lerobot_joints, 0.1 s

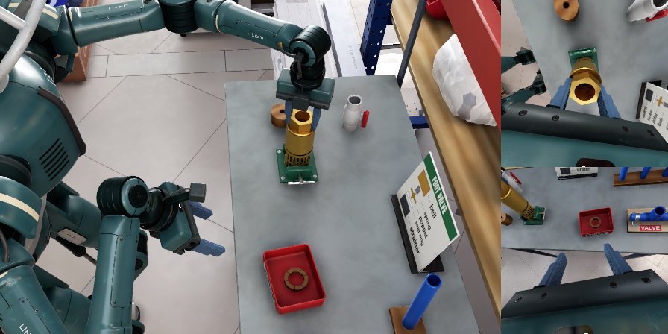R joints 60 55 -45 143 -120 98 58, 400 -175 202, 60 15 -79, 25 -97 1, 70. L joints 93 14 -85 53 -91 97 107, 600 117 163, 0 1 -100, 93 -36 0, 46. Torso joints 405. Camera 432 -702 1071, 4 61 -79, 100 -6 1
{"right_j1.pos": 60.0, "right_j2.pos": 54.6, "right_j3.pos": -45.1, "right_j4.pos": 143.2, "right_j5.pos": -120.2, "right_j6.pos": 97.6, "right_j7.pos": 57.9, "right_grip.pos": 64, "left_j1.pos": 93.2, "left_j2.pos": 14.2, "left_j3.pos": -85.1, "left_j4.pos": 52.8, "left_j5.pos": -91.4, "left_j6.pos": 96.5, "left_j7.pos": 107.4, "left_grip.pos": 42, "t1.pos": 404.6}

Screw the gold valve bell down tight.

{"right_j1.pos": 59.9, "right_j2.pos": 54.7, "right_j3.pos": -45.1, "right_j4.pos": 143.1, "right_j5.pos": -120.2, "right_j6.pos": 97.4, "right_j7.pos": 57.8, "right_grip.pos": 64, "left_j1.pos": 93.3, "left_j2.pos": 13.7, "left_j3.pos": -85.3, "left_j4.pos": 52.0, "left_j5.pos": -91.1, "left_j6.pos": 96.7, "left_j7.pos": 79.6, "left_grip.pos": 32, "t1.pos": 404.6}
